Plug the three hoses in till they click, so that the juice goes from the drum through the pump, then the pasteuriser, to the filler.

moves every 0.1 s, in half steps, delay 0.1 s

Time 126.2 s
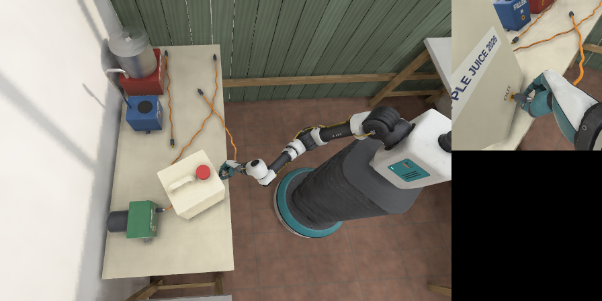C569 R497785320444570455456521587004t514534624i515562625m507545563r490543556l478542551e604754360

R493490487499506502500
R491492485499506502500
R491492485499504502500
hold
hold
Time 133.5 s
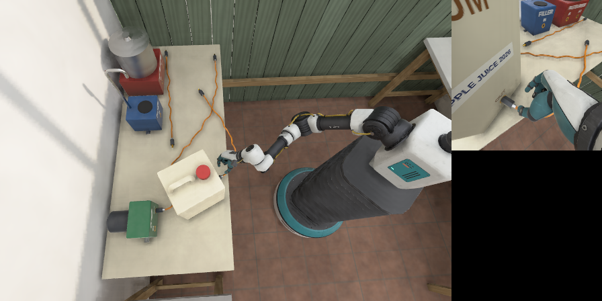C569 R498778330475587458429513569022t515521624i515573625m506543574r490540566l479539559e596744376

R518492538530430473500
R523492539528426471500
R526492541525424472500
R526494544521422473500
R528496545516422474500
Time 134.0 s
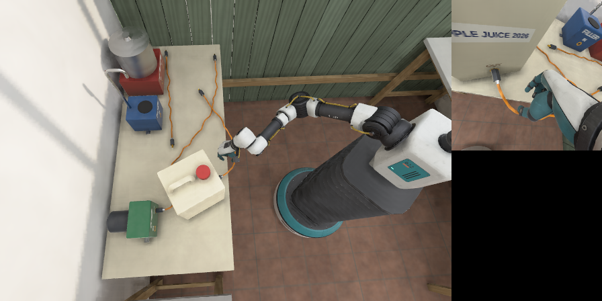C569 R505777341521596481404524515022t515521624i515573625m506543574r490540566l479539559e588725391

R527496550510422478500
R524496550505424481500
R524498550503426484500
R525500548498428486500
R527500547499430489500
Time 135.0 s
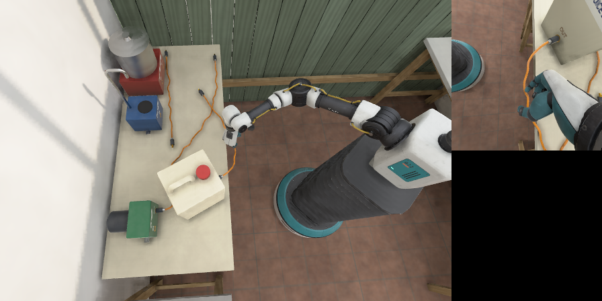C569 R518778370533587536469546417022t515521624i515573625m506543574r490540566l479539559e583708396

R531492561514426488500
R527490565517426488500
R521492566518426487500
R516492569520426485500
R512496568521426483500
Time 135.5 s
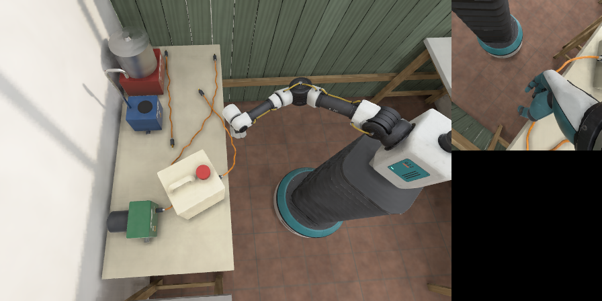C569 R523777388508578562532557424022t515521624i515573625m506543574r490540566l479539559e583708396

R509498569519426482500
R506504566518428478500
R504506565516430477500
R505512561514432473500
R505512558511436470500
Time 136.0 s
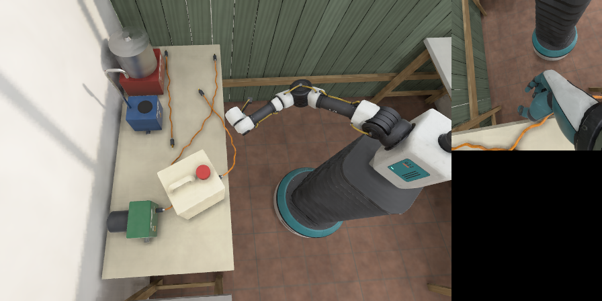C569 R523778407477569568579554472022t515521624i515573625m506543574r490540566l479539559e586712397

R507516552509442469500
R511516547509446469500
R513516541509450466500
R511514537508456468500
R510510526506468477500
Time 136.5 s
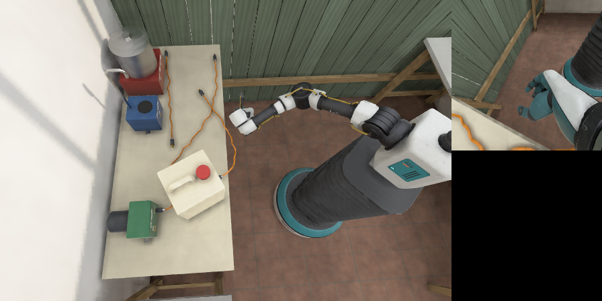C569 R524783420466573559594528520022t515521624i515573625m506543574r490540566l479539559e590718398

R508502512503484490500
hold
hold
hold
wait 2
R505494497
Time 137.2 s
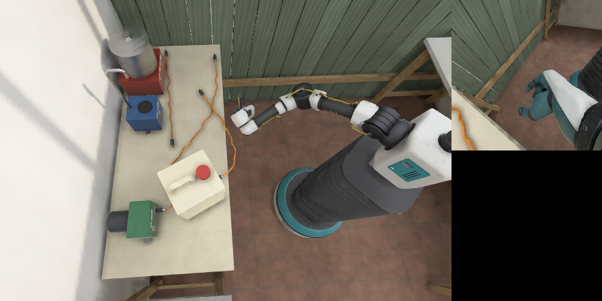C569 R524785422465575556593521531022t515521624i515573625m506543574r490540566l479539559e592720399

hold
hold
hold
B500499500
B499496501
B497492503
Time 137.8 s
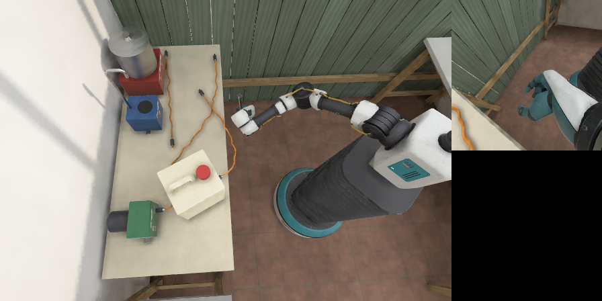C569 R525784422465575556593521531022t515521624i515573625m506543574r490540566l479539559e591719399

R502496501 B495487506
B494483507
B493480508
B491476510
B490472512
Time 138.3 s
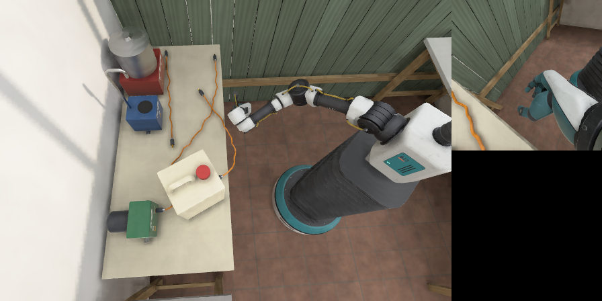C569 R519784426464575555592521532022t515521624i515573625m506543574r490540566l479539559e586719404

B490469512
B489467513
B488465514
B487463515
B487462516
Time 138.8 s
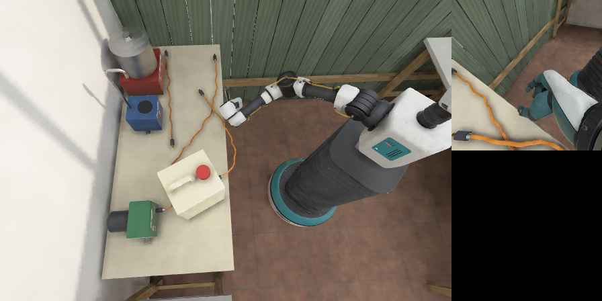C569 R505784434461575554591521537022t515521624i515573625m506543574r490540566l479539559e574719416

B487461516
B486461515
B486461515
B487463515
B488464515
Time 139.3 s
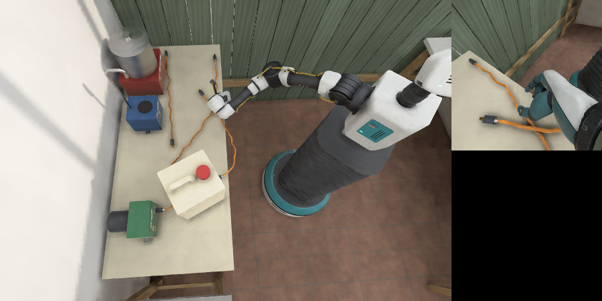C569 R488785444458575551588521542022t515521624i515573625m506543574r490540566l479539559e557719430

B489466514
B489468513
B490471512
B491474511
B492478509
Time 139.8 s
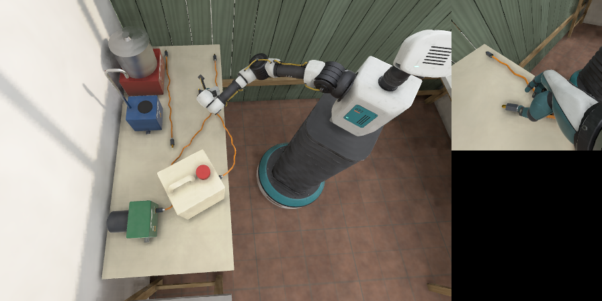C569 R472784451455575549586521547022t515521624i515573625m506543574r490540566l479539559e542719440

B493481508
B495485506
B496489504
B498493502
hold
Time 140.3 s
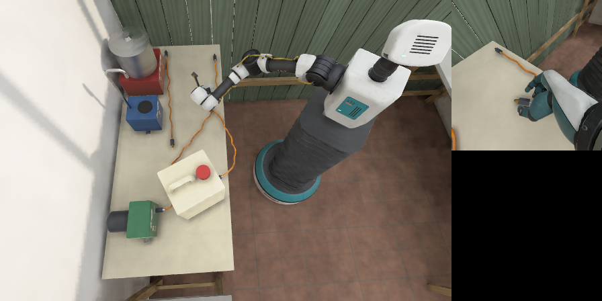C569 R464785454454575548585521549022t515521624i515573625m506543574r490540566l479539559e535719446

hold
hold
hold
hold
hold
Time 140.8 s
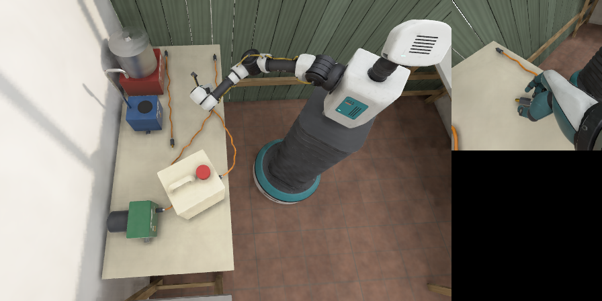C569 R464784454454575548584521549022t515521624i515573625m506543574r490540566l479539559e534719446

hold
hold
R508504496500490500500
R511518496500482500500
R511534499
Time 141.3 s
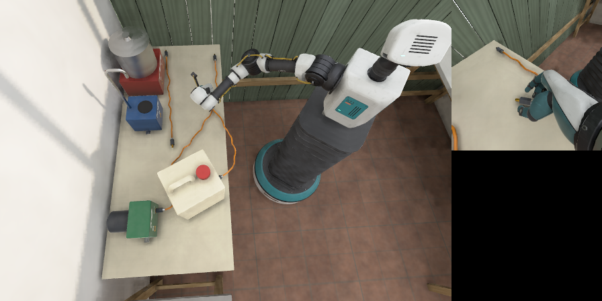C569 R464785454453575546583521552022t515521624i515573625m506543574r490540566l479539559e534718447

R506546499500496500500
R504544498500498500500
R504532495
R503514497
hold
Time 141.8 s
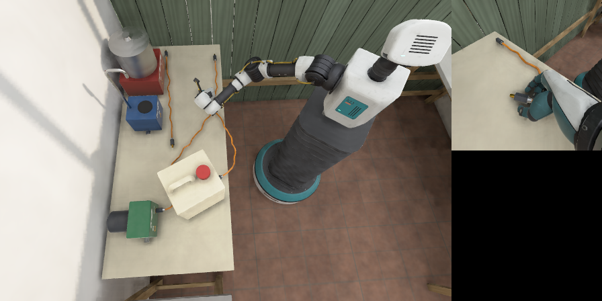C569 R465796454450575544580520556022t515521624i516572625m506543574r490540566l479539559e539729443

Rt500505500i499497500
hold
R501504498
Rt500504500i499497500
Ri499497500
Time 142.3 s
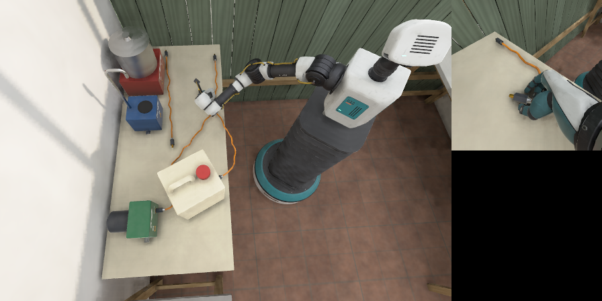C569 R465796454450575544580520557016t515526624i516570625m506543574r490540566l479539559e539730442

Rt500503500i499502500
Rt500503500
Rt500504500
hold
Rt500503500i499503501
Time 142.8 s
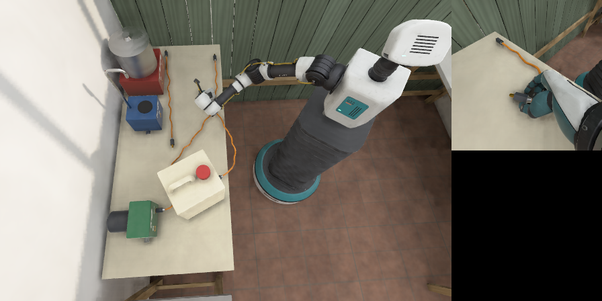C569 R465796454450575544580520557011t515530624i516570625m506543574r490540566l479539559e539730442

Rt500504500
hold
Rt500504500
Rt500504500
hold
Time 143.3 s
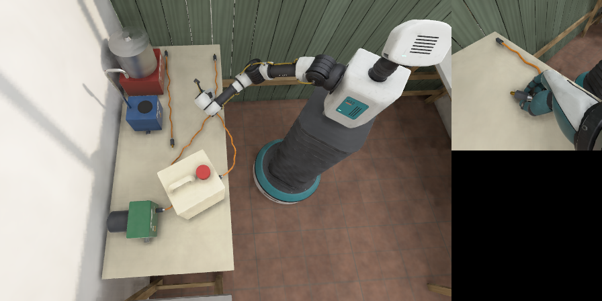C569 R465796454450575544580520557007t515535624i516570625m506543574r490540566l479539559e539730442

Rt500504500
Rt501509496i500491498m500500499r500500499l500500499
Rt502520491i502480494m500500497r500500497l500500497
Rt503527486i503471489l501500497
Rt503525488m500500497r500500497
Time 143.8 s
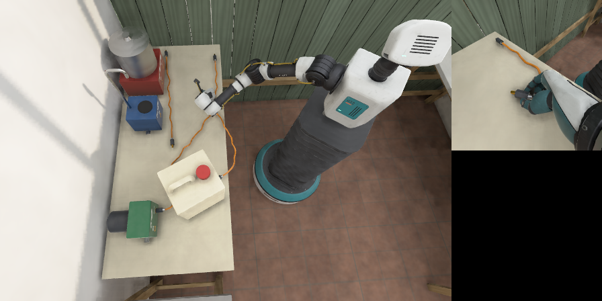C569 R465796454450575544580520557002t516539623i516569625m506543573r490540565l478539558e539730442

Ri503473490m500500497r500500497l501501498
Rm500500497l501501498
Rt503525488m500500497r500500497l500500498
Rm500500497r500500497l500500498
hold
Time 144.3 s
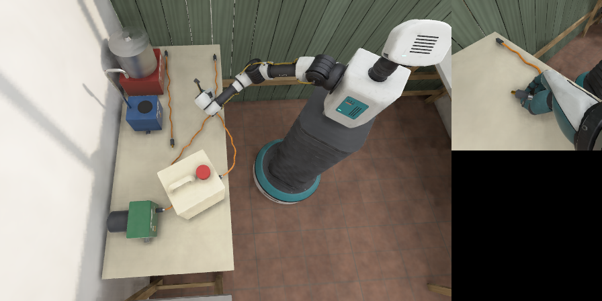C569 R465796454450575544580520557001t516540623i515569624m506543568r490540560l479540555e539730442

R502494494m500500497r500501498l500501498
R505482491
R506470492
R506464492t501518492i504479494m500501498r499501498l500501499
R510468490497508503500t500509496i503487497
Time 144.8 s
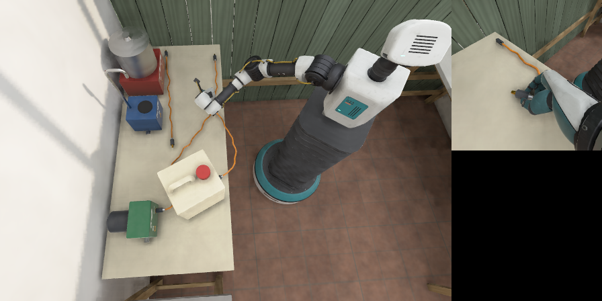C569 R465794453450575543580521557001t515540623i515569624m506544564r491541558l479541552e538726445

R513474487495522506500t500508497i502488498l500501499
R515478484491534508500m500501499r500502499
R518480481488540508500t501510497
R518480481488542508500t502512496i502487497
R518484481488544511500t503516494i502485495
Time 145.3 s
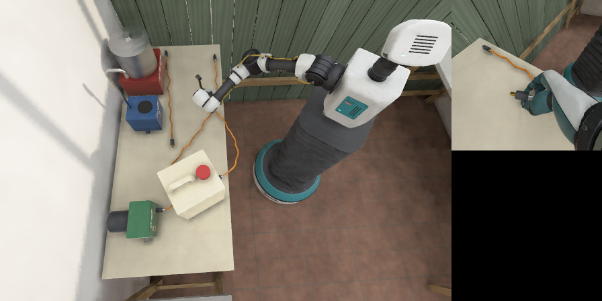C569 R469788450456575549589528537003t514538623i516568625m506545562r490543556l478542551e534718447

R519488482490542512500t503519493i502482494
R521490483491540511500t503511496i501489497
R519490482494540511500t503514495i501486496
R518488481496540512500t504512496i501488497
R518488481497542510500t504510496i501489497
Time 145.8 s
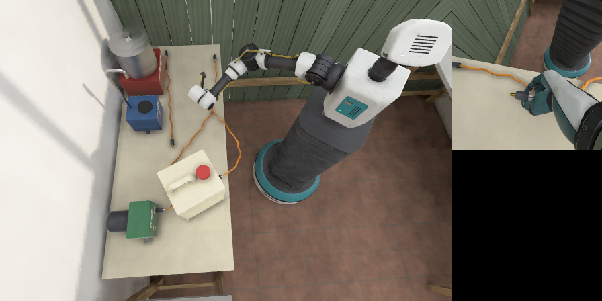C569 R473786446468575558592539499003t513539623i516568625m506545562r490543556l478542551e531712447

R519486482498546512500t504512496i502487497
R519488482497546510500t503510497i501489497
R517488483497542510500t503512496i501487497
R511490486497530507500t504510497i501489497
R508492493497514503500
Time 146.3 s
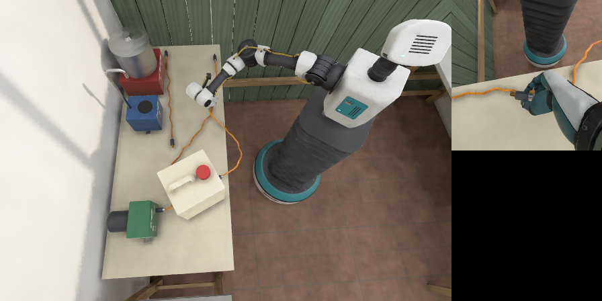C569 R478784441486574566580548463003t514538623i516568625m506545562r490543556l478542551e528704447

hold
hold
hold
B501501499
B502505498
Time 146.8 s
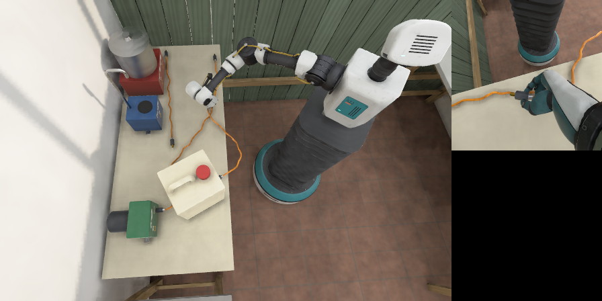C569 R478783440489575566577548458003t514538624i516568625m506545562r490543556l478542551e528702447

B504511495
B507517493
B510523490
B512528488
B514534485
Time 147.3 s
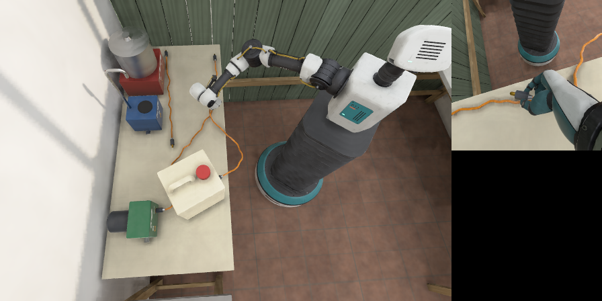C569 R485784437491575566576548456004t515538624i516568625m506545562r490543556l478542551e533702443

B516538483
B518542481
B520547479
B521551477
B523555476
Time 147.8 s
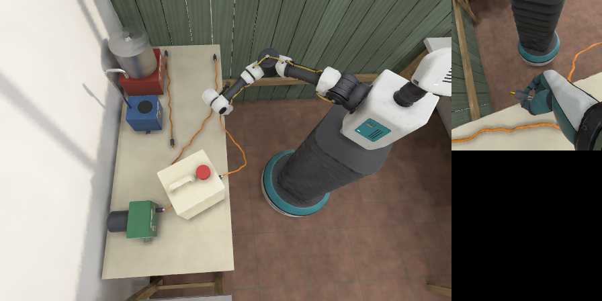C569 R504784427495575566572548451004t515538624i516568625m506545562r490543556l478542551e551702430

B525558475
B526560473
B527562472
B528564472
B528565471
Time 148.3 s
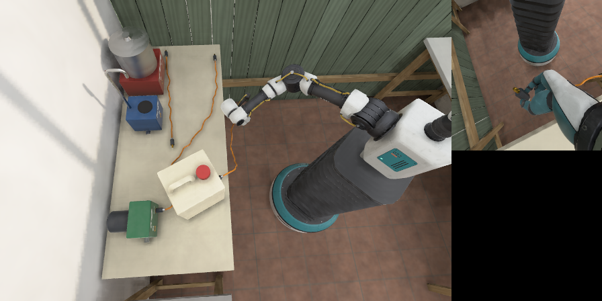C569 R529783410502575566567548444004t516538624i516568625m506545562r490543556l478542551e575702409

B528566471
B529567470
B529566470
B529565471
B528564472
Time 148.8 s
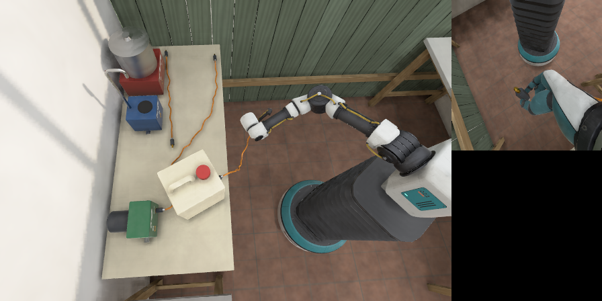C569 R554783388510575566560548436004t516538624i516568625m506545562r490543556l478542551e600702382

B527563472
B525559474
B524556475
B523554476
B522550477
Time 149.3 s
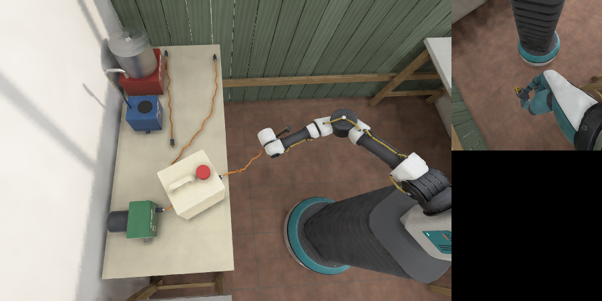C569 R575783367516575564553548430004t516538624i516568625m506545562r490543556l478542551e620703355

B520546479
B517541482
B515537484
Rt500511496 B513533486
B511527488
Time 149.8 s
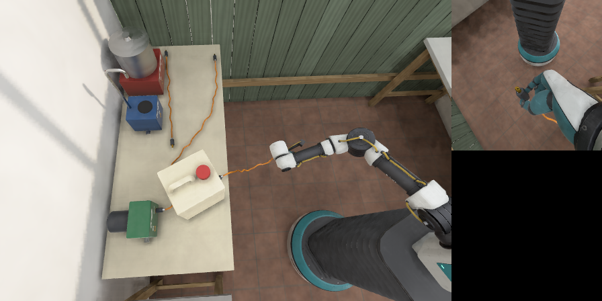C569 R588783350521575563548548427004t516538624i516568625m506545562r490543556l478542551e633703334

B509521490
B507515493
B504510496
hold
hold
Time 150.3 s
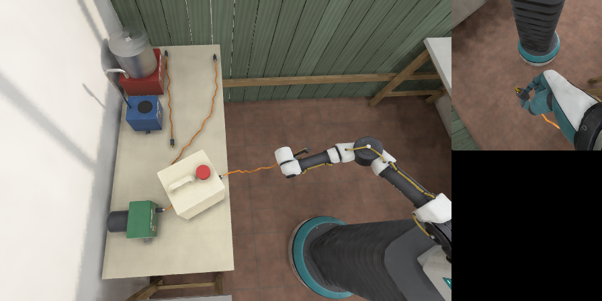C569 R592783343523575563546548426004t515538624i516568625m506545562r490543556l478542551e638703325

hold
hold
hold
hold
hold
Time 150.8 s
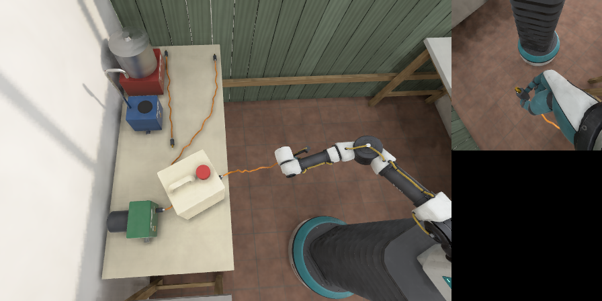C569 R592783343523575562546548426004t515538624i516568625m506545562r490543556l478542551e638702325

hold
hold
R507492482500512500500
R509490466498526499500
R507492459497532497500
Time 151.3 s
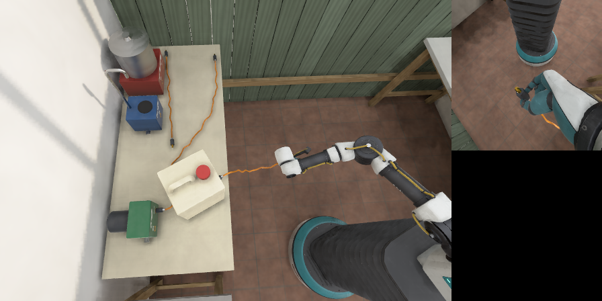C569 R593783341527575561542548423004t515538624i516568625m506545562r490543556l478542551e638702325

R504496457495534496500
R502498453495536496500
R500498449495538496500
R497496443494540495500
R492496440492540494500
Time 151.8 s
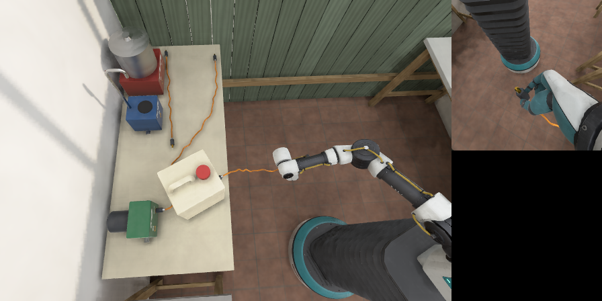C569 R593783329548576545515543411004t515538624i516568625m506545562r490543556l478542551e637707323

R487494436491540495500
R483494432491540495500
R475492432493540497500t501512496i501487497
R469494429493542497500t501510496i501489497
R464494430493544499500
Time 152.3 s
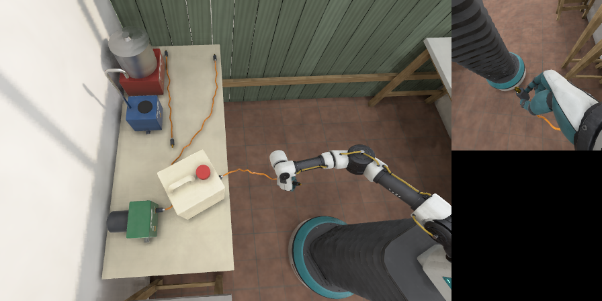C569 R589782310563575518483537408004t515538624i516568625m506545562r490543556l478542551e636713319

R458494431493544502500
R453492431493546502500t500512496i501488497
R447494432495548503500
R442496435495550506500t500516495i502485496
R439496438495552506500t501518493i503482494
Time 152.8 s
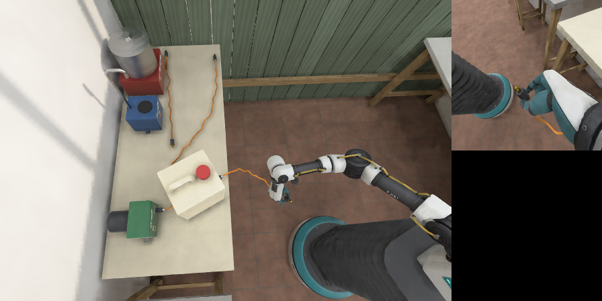C569 R576782291564576487446531422004t515538624i515567625m506545562r490543556l478542551e634717316

R438496443497552507500t502521492i504479493
R439498446498552506500t502523490i504476491
R443500449498552506500t502526488i504473490
R445500453498550509500
R451502456498548509500t502527488i503473489
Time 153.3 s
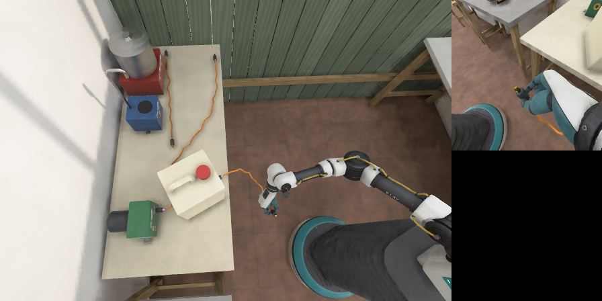C569 R559782276546578457415526455003t515538624i516567625m506545562r490543556l478542551e634720315

R455502454498546506500
R462502454498542506500
R467500455498540506500
R473498457498538506500
R477496458499538504500t502524489i505475491
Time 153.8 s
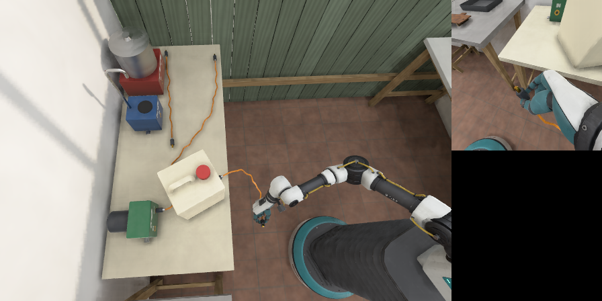C569 R546783263522578442403521491003t515538624i515567624m506545562r490543556l478542551e638727313

R479494462499538504500t501521491i504478492
R479494468499540504500t501518493i504481494
R479494478502542504500t501521491i503478492
R480494487505544504500t502524490i504475491
R480492497505548504500t502527487i503473489
